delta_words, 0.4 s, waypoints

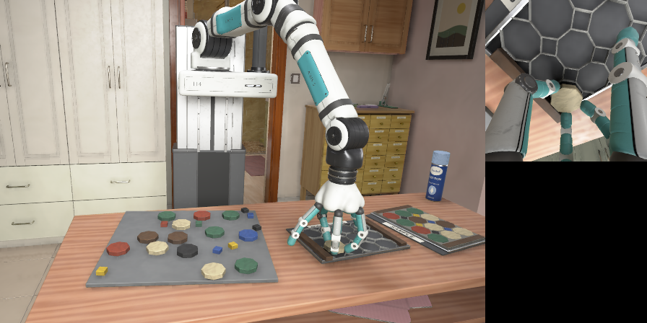R 225 381 740, 0 100 0, 35 0 -94, 43, tips 0 -29 146, 99 -32 140, 18 24 146, -17 24 146, -95 -31 142. Base. Camera 412, 1 26 97, 100 -4 0

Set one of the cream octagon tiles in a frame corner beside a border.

R down 8 tipaway 0 close 15t500502499i502500499m498498499r502498500l499500500
